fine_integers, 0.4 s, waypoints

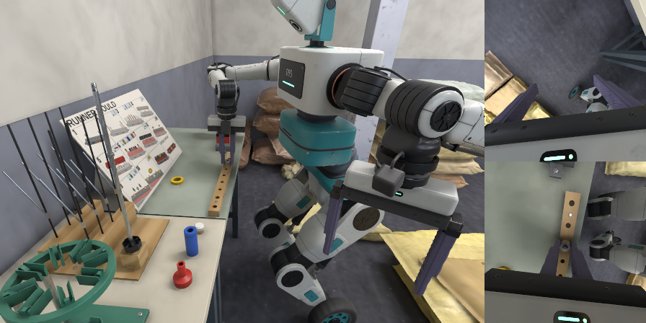R 334 -73 36, 0 0 -100, -96 27 0, 23. L 180 520 116, 0 0 -100, 71 -71 0, 128. Base. Camera 450 772 450, -18 -88 -44, -98 19 1
33382,-7276,3618,18916,-25077,18,2282,17952,51966,11594,-29010,-12036,-68,12800,0,0,0

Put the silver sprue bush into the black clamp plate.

33258,-8181,8803,18918,-25078,20,0,17953,51965,11593,-29010,-12036,-68,12800,-5,-2,-1
